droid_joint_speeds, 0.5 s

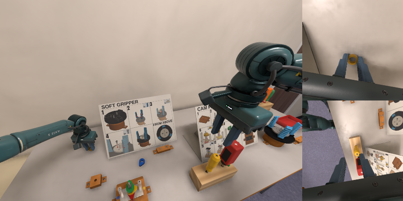R joints 115 68 -87 133 -66 102 -31, 302 -244 338, 1 0 -100, 99 16 1, 34. L joints 73 37 -97 63 -95 68 20, 557 285 20, 1 0 -100, 13 99 0, 24. Torso joints 492. Base. Head -8 32. Camera 118 -12 592, 84 -12 -53, -14 -99 0

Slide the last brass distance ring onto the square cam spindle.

[0.00, 0.00, 0.00, 0.00, 0.00, 0.00, 0.00, 0.70, 0.30, 0.38, -0.07, 0.93, -0.03, 0.22, 0.03, 0.86, 0.000, 0.000, 0.000, 0.000, 0.00, 0.00]
